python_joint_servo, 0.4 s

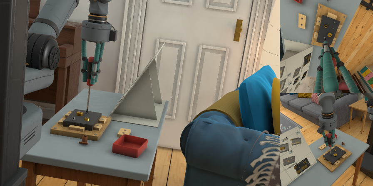R joints 13 -6 43 65 -25 86 87, 660 -91 169, 0 1 -100, -87 50 1, 28. Torso joints 675. Camera -883 -416 529, 97 9 -24, 13 -98 12
arm.servo_j([0.228, -0.101, 0.743, 1.135, -0.432, 1.509, 1.526])
arm.gripper.move(0.028)
torso.move(0.675)

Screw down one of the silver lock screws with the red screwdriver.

arm.servo_j([0.191, -0.056, 0.738, 1.158, -0.431, 1.486, 2.371])
arm.gripper.move(0.000)
